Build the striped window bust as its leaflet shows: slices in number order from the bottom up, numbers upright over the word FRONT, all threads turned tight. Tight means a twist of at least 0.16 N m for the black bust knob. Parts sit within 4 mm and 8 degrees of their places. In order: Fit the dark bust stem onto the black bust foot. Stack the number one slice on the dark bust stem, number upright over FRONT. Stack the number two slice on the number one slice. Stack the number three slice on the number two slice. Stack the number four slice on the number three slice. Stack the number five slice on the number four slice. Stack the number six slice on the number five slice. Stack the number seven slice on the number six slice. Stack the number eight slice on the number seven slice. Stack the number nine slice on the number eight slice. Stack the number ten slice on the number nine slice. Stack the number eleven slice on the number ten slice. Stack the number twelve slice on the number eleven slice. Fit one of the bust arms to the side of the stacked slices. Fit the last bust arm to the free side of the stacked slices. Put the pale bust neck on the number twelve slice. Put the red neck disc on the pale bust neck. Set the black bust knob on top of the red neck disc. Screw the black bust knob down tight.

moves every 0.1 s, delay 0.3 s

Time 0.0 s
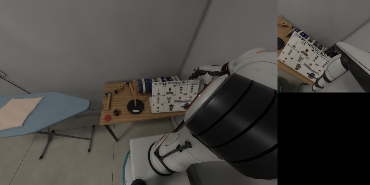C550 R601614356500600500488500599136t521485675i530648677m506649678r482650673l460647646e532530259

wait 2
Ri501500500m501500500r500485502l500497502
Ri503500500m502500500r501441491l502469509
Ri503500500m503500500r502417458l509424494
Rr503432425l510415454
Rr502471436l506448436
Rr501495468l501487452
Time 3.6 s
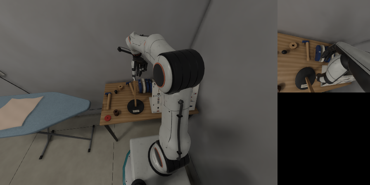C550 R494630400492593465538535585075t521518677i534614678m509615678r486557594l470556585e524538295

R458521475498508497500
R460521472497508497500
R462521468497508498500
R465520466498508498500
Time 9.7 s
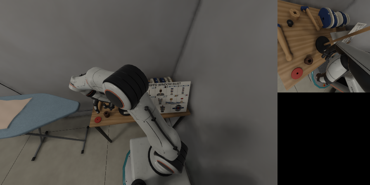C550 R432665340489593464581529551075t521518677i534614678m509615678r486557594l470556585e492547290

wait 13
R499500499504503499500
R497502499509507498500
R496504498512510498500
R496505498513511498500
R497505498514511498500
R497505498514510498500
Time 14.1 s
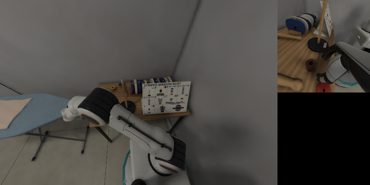C550 R428691344501593536600500498075t521518677i534614678m509615678r486557594l470556585e468566286

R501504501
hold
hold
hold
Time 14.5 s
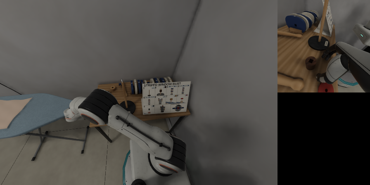C550 R428696345501593536600500499075t521518677i534614678m509615678r486557594l470556585e467569287

R500499506t500501500
R498499512t500507499i500497500m500497499r500500499l501500499
R497500519t500502500i500498500m500498500r499500500l501500500
R497500522t500504500i500497500m500498500l500500499
R498499521t501512499i500494500m500494500r500500496l500500497
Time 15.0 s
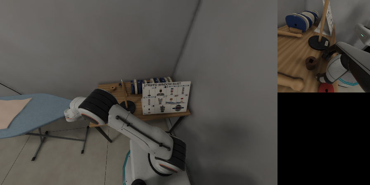C550 R428696346500593536600500499075t521518677i534614678m509615678r486557594l470556585e467569288

R498499516t500502500i500499500m500499500r501500500l501500500
R499499511t499496500r500500501l501500501
R500499506
R500499502t500496500
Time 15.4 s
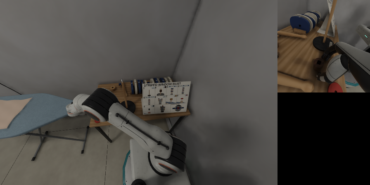C550 R427696354501593536600500498064t522526676i534610678m509611677r486557593l469556584e466573292

R500499500
hold
hold
Rt500503500i500497500m500498500
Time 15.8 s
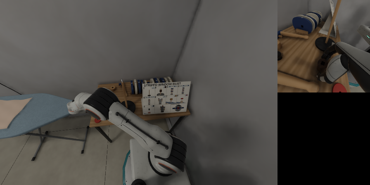C550 R426696358500593536600500499068t521522676i534611678m509611677r486557593l470556584e466574294

Rt500509500i500492500m500492500
Rt500512500i500488500m500489500
Rt500511500i500488500m500489500
Rt500500499i500499500m501500500
Rt500507498i500497499m500497499r500500498l500500498
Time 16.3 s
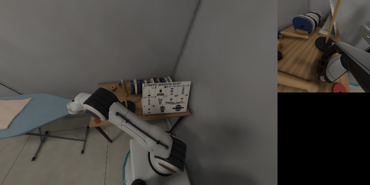C550 R426696358500593536600500499057t521527676i534605678m509606678r486557593l470556584e466574294

Rt501517496i499493498m500493498r500500496l500500496
Rt502524495i499488498m499488497r500500496l501500496
Rr500500496l501501496
R501494500t502521495i498487497m500490497r500501496l501501496
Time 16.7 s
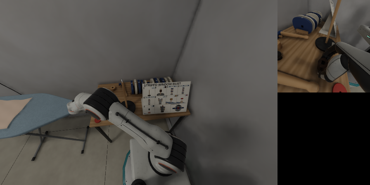C550 R426696358500593536600500499043t521535675i534599678m509600677r486557592l470556583e466574294

R501488500m500490497r500501496
R502478499i498486497r500501496l500501497
R505470498r500501496l500501497
R512461495499500499500
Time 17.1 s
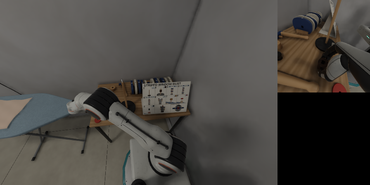C550 R426695358500593536600500499040t521537676i534598678m509598677r486557587l470557578e466574294

R520456491499500498500t502522495i498487497r500501497l500501497
R523453489499499498500
R524453488499499497500t502521495r499502498l500501498
R525453487
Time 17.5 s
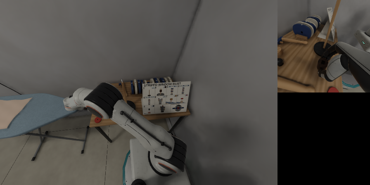C550 R430681356501594535600500499040t521537676i534598678m508597677r486558582l469558575e471566291

R525454486499500498500t502520495i499488497m500492498r499502499
R526453486499499498500
R527454487t502519495
R528454488500499498500i498489497
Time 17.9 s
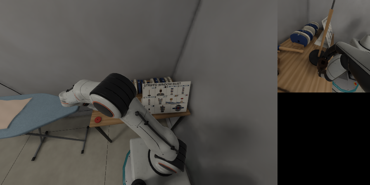C550 R440661351502594534600498501040t521537676i534598678m508597677r486560580l469559572e484551285

R528455489500499498500t502518496
R529455489500499499500m500493498
R530455490500499499500
R531455491501499499500
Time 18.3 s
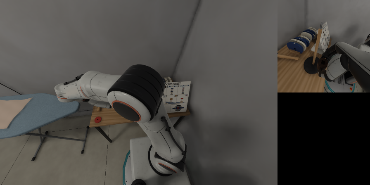C550 R451640345501594533600497504040t521536676i534598678m508597677r485561580l469559572e499539278

R531457492501499499500
R532457493501499500500
R534457494501499500500
R535458495501498500500
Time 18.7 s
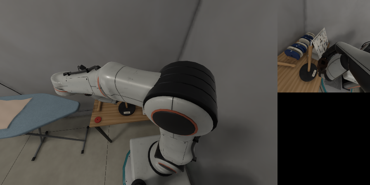C550 R463621341500594533600498507040t521536676i534598678m508597677r485561580l469559572e517532269

R534460496502498500500
R527468497502499500500
R518479498501500500500
R509489499
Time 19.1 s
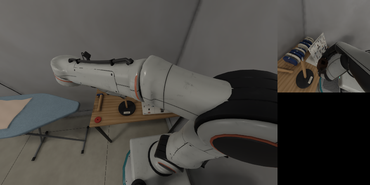C550 R477603338496594534599500511040t521536676i534598678m508597677r485561580l469559572e535530261

R504495500
hold
hold
hold
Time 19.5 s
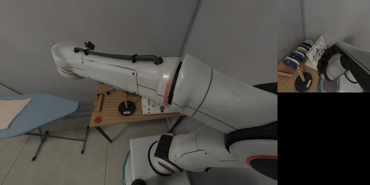C550 R484595337495593535599501512040t521536676i534598678m508597677r485561580l469559572e545531256

hold
R499500505
R497500512
R493500521
